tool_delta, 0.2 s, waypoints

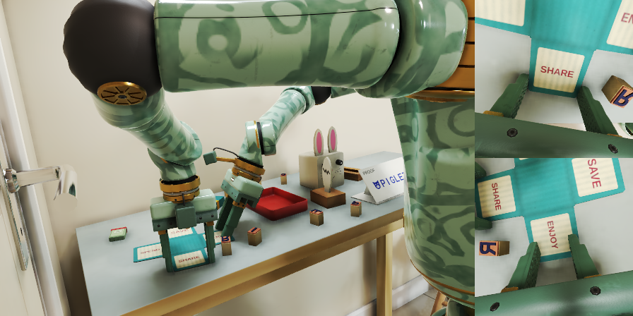R -55 296 671, -45 88 -15, -31 0 95, 38. L -113 301 559, 1 100 -2, 97 0 25, 65. Base. Camera 313, -2 21 98, 100 9 0

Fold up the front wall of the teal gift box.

R498500504500499500500 L500501502500500500496 B500500500
